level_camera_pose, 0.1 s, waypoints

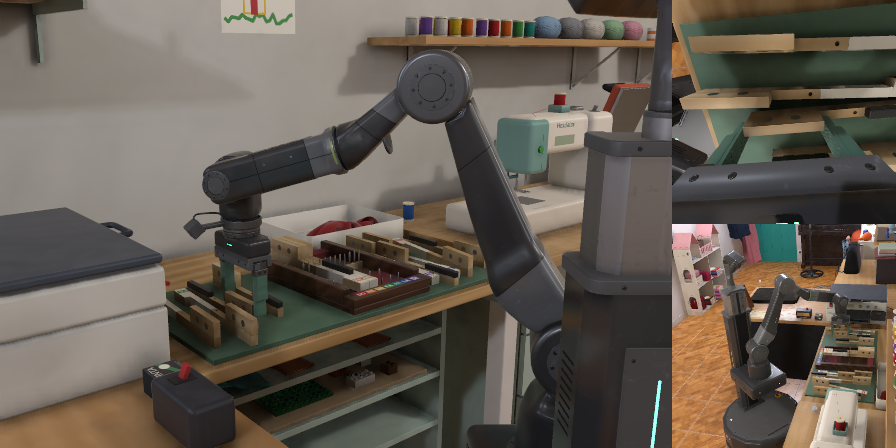R -161 422 1162, 0 100 0, -64 0 77, 89. Base. Camera 469, 0 24 97, 100 0 0
R460605540500600500436500577089 B500500500

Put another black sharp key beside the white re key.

R460585543500600500436500577076
